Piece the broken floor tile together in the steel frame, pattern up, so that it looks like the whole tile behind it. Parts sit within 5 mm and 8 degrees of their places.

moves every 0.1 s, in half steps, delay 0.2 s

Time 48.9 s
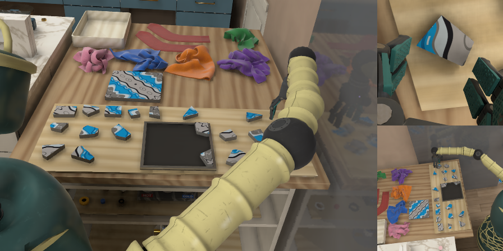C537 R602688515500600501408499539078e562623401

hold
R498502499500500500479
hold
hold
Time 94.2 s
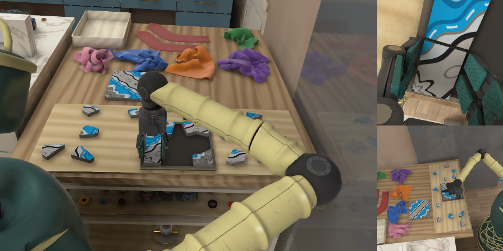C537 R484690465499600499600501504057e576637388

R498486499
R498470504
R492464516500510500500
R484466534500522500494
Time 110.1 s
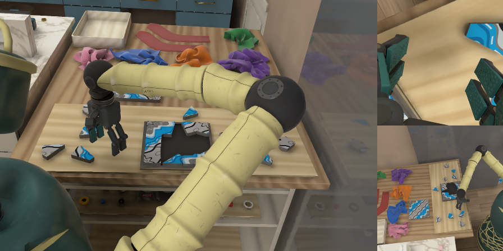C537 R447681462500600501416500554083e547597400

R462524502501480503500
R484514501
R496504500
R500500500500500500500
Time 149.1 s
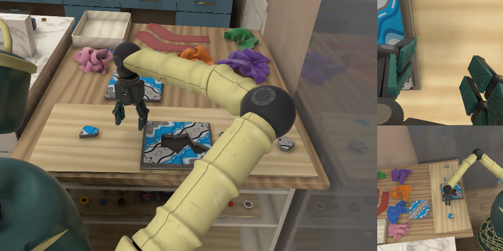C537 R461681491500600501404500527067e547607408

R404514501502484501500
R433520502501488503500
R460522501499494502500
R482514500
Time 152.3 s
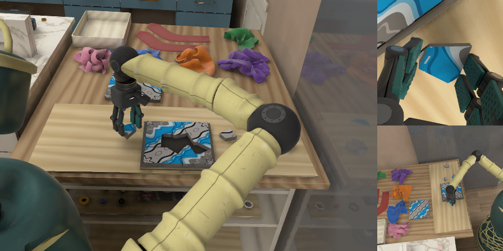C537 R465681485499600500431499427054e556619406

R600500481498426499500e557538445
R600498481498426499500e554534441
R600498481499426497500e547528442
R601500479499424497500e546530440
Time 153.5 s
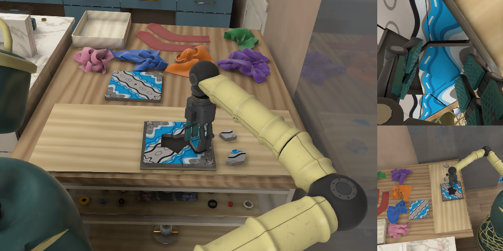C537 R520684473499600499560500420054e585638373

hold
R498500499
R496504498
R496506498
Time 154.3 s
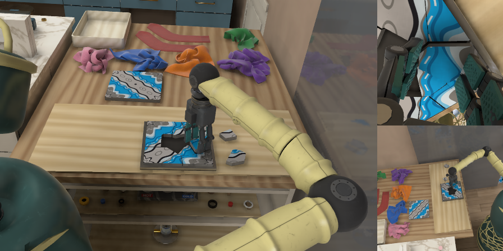C537 R520686473499600499561500420054e585639373

R500506500
R501506498
R501508498
R501506498
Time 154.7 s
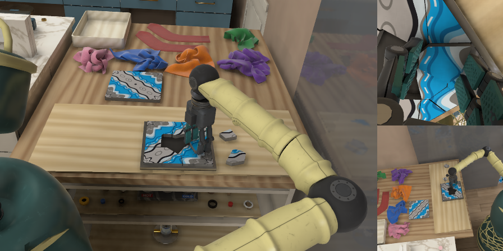C537 R520687473499600499561500420054e585639373

hold
R500500500
hold
hold
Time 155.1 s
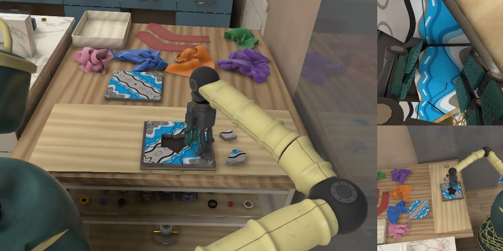C537 R520688473499600499561500420054e585640373

R500498500500500500514
R500498500500500500506
hold
hold
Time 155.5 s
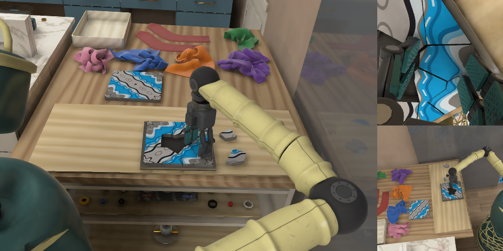C537 R520688473499600499561500420067e585640373

hold
hold
R498492499
R498476499
R505466504e496490503
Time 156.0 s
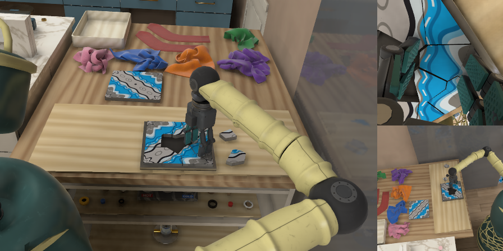C537 R520688473499600499561500420060e585640373

R516466512
R533476524500502500495
R548488538
R565498550500502500500
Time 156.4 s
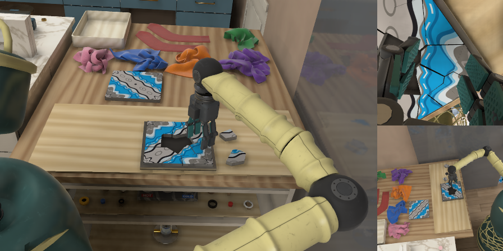C537 R523681475499600499560500420060e585638373

R576502560500504500500e492510521
R577504558501504498500
R568512552
R552518540501502498500
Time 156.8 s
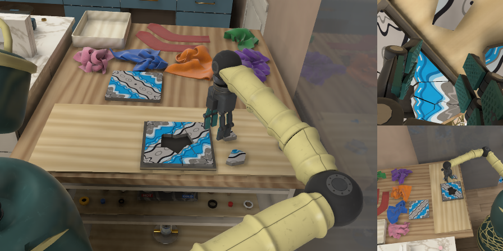C537 R538681486498600499558500419055e583638376

R536524528
R519520516
R506508505
hold
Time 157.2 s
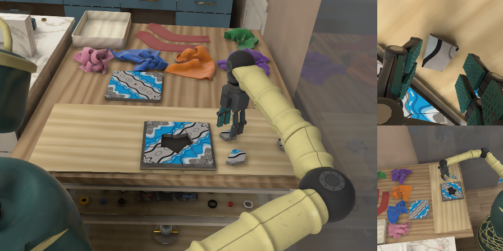C537 R548685494499600499557500418055e582640380

hold
hold
R500514500
R500526500500502500500
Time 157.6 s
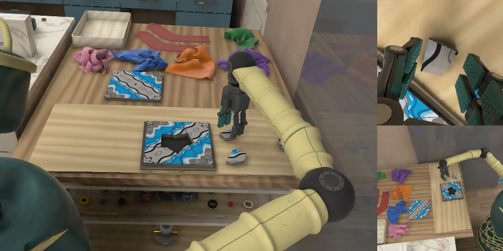C537 R549685494499600499558500418055e582640380

R500526500
R498516499
R498506499
R500500500500500500478
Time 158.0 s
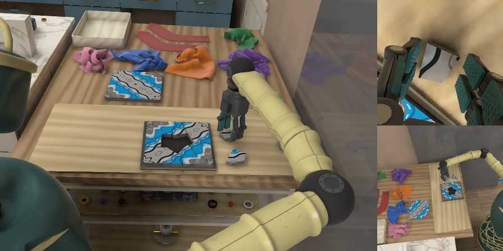C537 R549690494499600499557500418055e582642380

hold
hold
hold
R499496502
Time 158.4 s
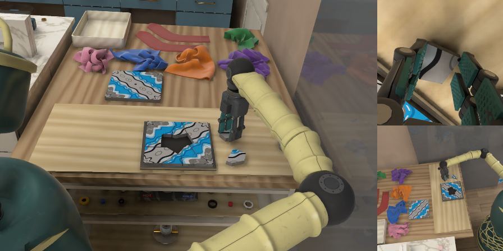C537 R549691494499600499557500418042e582642380

R497480501
R498464499
R493458497501510498500e497488501
R487464494500522500500e497488501
R476480489500538500500
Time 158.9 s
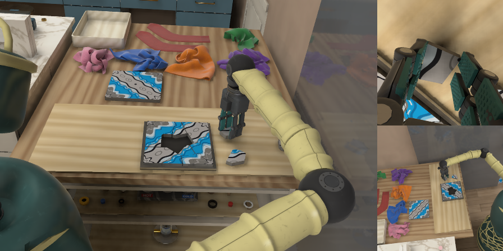C537 R549687494499600499557500418042e582640380

R467492485500552500500
R460498481500564500500
R456500481500574500500
R454498481500578500500e500490496
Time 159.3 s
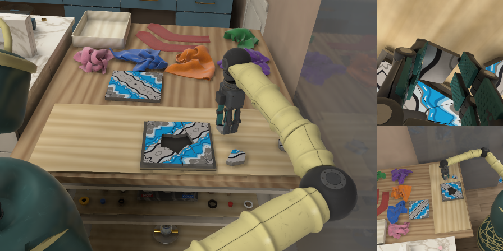C537 R544682492500600500532500405042e582637379

R452498480500578500500
R455500479499576502500
R455500479499576502500
R453500478500578500500
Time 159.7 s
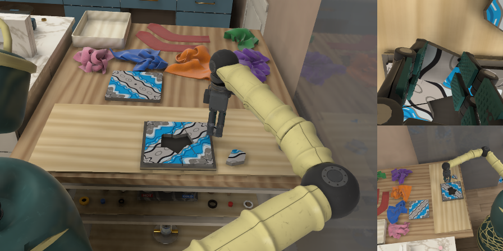C537 R534682488500600500474500403042e581634378

R452498480500578500500e496484498
R454498481500578500500
R455500479502578501500
R453498478502576501500
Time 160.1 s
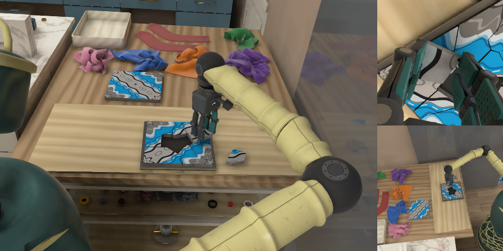C537 R523682483500600500424500435042e581630378

R453498478499578502500e493480501
R454500481499578502500e492480503
R456502481499576502500e490476502
R459498483500568500500e490474502
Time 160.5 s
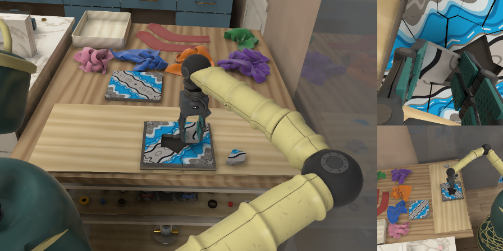C537 R513681478500600501401500489042e579625378

R466500484500556500500
R476510489500540500500
R486516493500524500500
R495510497500510500500
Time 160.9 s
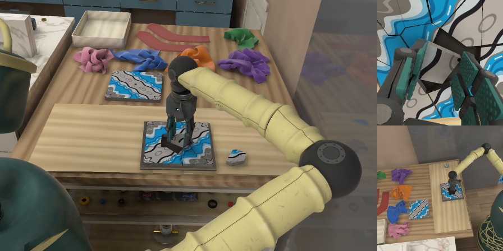C537 R504682474500600500408499539042e577619378

hold
hold
R498502499
R498504499500502500500
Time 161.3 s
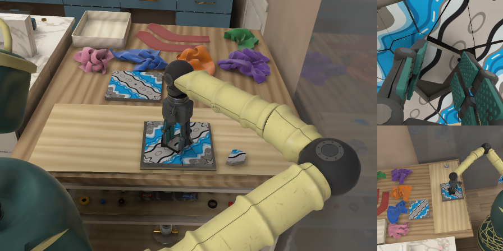C537 R503684473500600501413499549042e576619379

R498510499
R500514500
R499514497
R501508494
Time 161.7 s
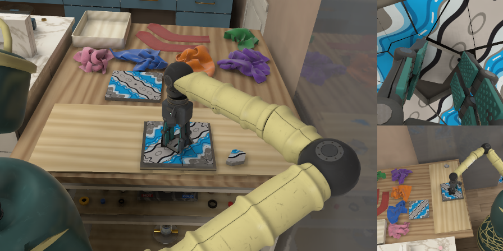C537 R502686473500600500413499550042e576619379

R500504496
R500502500500500500514
R500502500500500500507
R500500500
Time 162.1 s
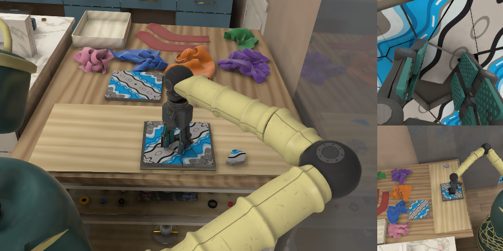C537 R502688472500600501413499550043e577620379

hold
R499496502
R498484499
R501470498500498500500
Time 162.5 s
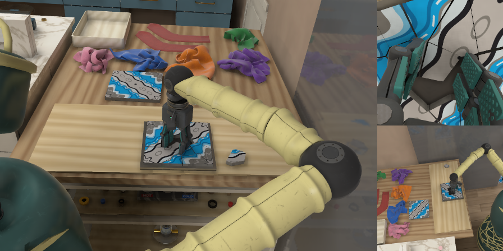C537 R503688473500600501413499550049e577620379

R514466502500494500500
R532472506500488500522e509504485
R559486510500478500500
R583496512500468500500
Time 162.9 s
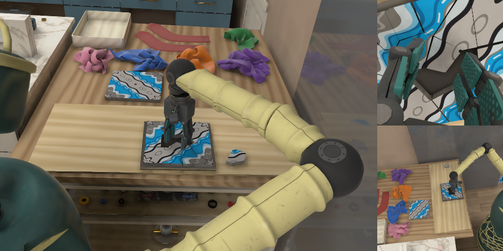C537 R505682473500600501412499547049e577618377

R601498514500460500500
R613498518498456499500
R618500518498456499500
R619500518501454498500e521532474
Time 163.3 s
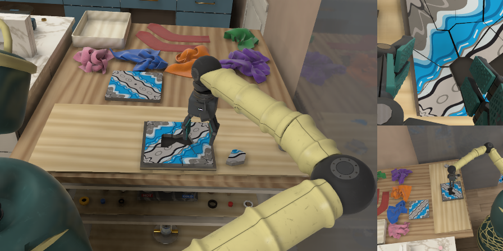C537 R524681476499600501403499522071e581622371

R619498518501454498500
R619500518501454498500
R619500520501454498500
R617500519501454498500
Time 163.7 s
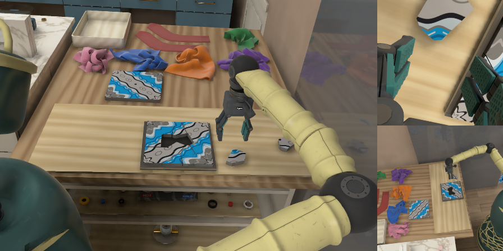C537 R551681480499600500401499487071e586629366

R619500518501454498500
R618502518501456498500
R602510517501462498500e501524512
R585518516502468496500e500524513
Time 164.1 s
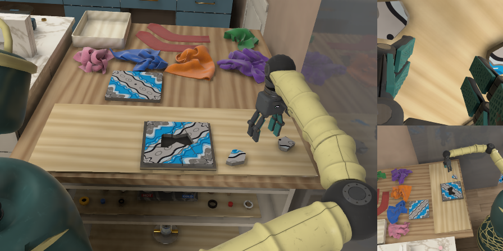C537 R578681483498600500412499453071e587632364

R560524513502476496500
R534522507501486498500
R514514504501494498500
R504504502501498498500
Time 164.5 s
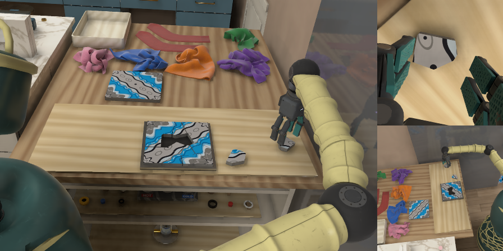C537 R595685486499600500424499435071e587637366

hold
R497498501
hold
hold
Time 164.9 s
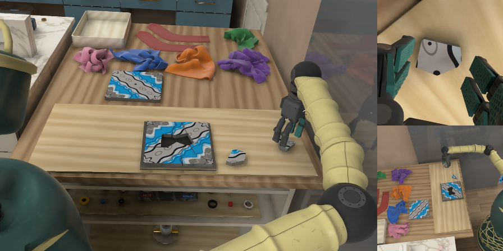C537 R596686486499600501425500434071e587638367

R497512501
R497526501
R499526502
R500514500
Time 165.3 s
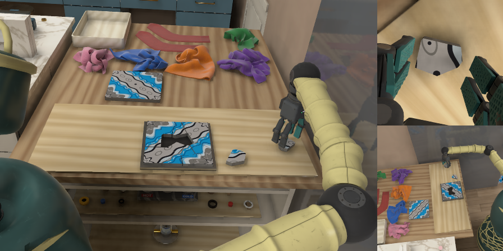C537 R596688486499600501425500434071e587638367

R498504499
R500502500500500500479
hold
hold
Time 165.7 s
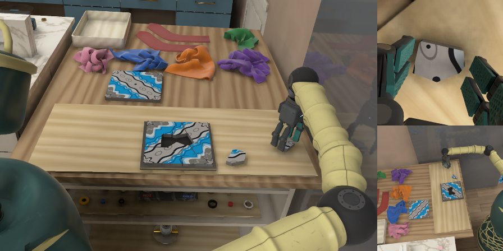C537 R596691486499600501425500434071e588640367

hold
R498496499
R498480499
R496462500500498500500
R480456500500492500500
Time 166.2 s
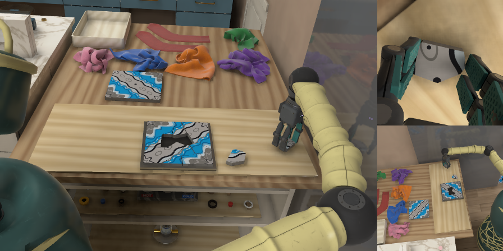C537 R596691486499600501425500434059e588640367

R463462498500486500500
R437478497500476500500
R411492496500464500500
R388498494498456499500
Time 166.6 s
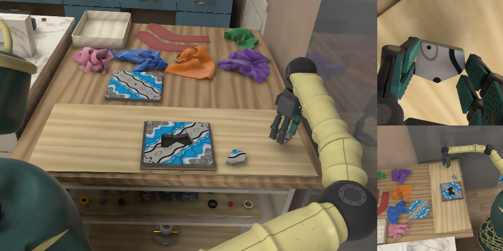C537 R590682486499600501431500428059e587636367

R375498494500450500500e497500512
R370498494499448502500e494504517
R370500494499448502500e490502526
R368500493499446502500
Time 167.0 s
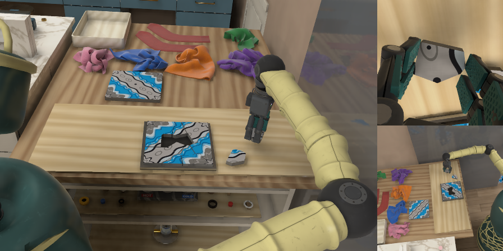C537 R565682485500600501460501408059e587635367

R368498493499446502500
R370500494499448502500
R372500495499450502500
R385500495499454502500e476502546
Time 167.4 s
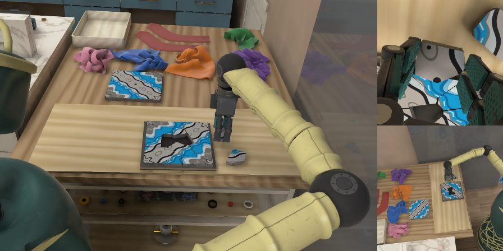C537 R536682484500600500499500400059e584634373

R405500495499460502500e479504541
R433510497499472502500e486510529
R459516498499484502500e491510520
R480514500500492500500
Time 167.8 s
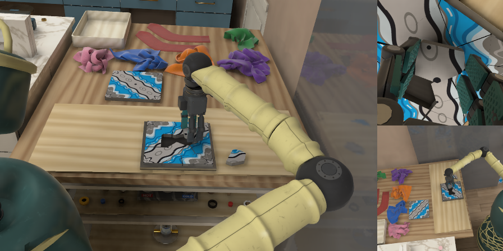C537 R513682483499600500532500405059e579634382

R494504499500498500500
hold
hold
hold
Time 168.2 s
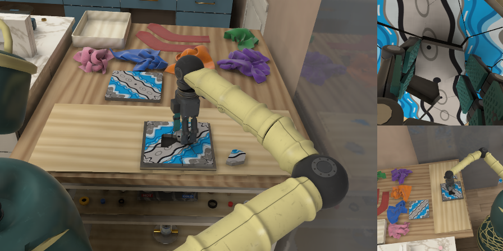C537 R509685483499600500536500407059e578635385

R499502502
R499504502
R500506500
R500504500
R498502499
